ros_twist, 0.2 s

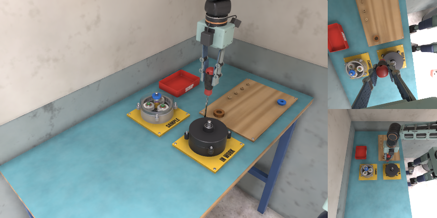R 547 33 1098, 1 1 -100, -100 -4 -1, 31. Base. Camera 83 720 1583, 56 -57 -60, -72 -70 -1

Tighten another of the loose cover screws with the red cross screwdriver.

twist: {linear: {x: 0.006, y: 0.003, z: 0.000}, angular: {x: -0.02, y: 0.00, z: 2.16}}
gripper: {position: 0.000}
cmd_vel: {linear: {x: 0.000, y: 0.000}, angular: {z: 0.00}}
